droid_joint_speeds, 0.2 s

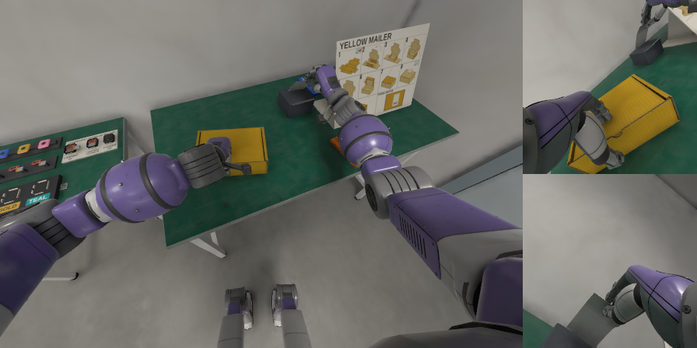R joints 64 18 -13 47 -40 24 62, 763 -223 945, 82 27 -50, 48 16 86, 0, tips 16 41 123, 21 52 125, 4 51 125, -12 48 120. L joints 64 38 -68 122 8 -85 73, 470 80 864, 14 0 -99, -99 -2 -14, 61, tips 15 -9 124, 21 -85 126, 4 -86 125, -13 -85 122. Torso joints 447. Base. Head -4 59. Camera 147 -5 1316, 52 -4 -86, -7 -100 0

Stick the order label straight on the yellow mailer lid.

[-0.01, 0.18, -0.21, 0.39, -0.20, -0.29, 0.50, 1.00, 0.000, 0.000, 0.000, 0.000, 0.000, 0.000, 0.000, 0.000, 0.000, 0.000, 0.000, 0.000, 0.01, 0.00, 0.00, 0.01, 0.00, -0.01, 0.00, 0.35, 0.000, 0.000, 0.000, 0.000, 0.000, 0.000, 0.000, 0.000, 0.000, 0.000, 0.000, 0.000, -0.003, 0.000, 0.000, 0.00, 0.00, 0.00]
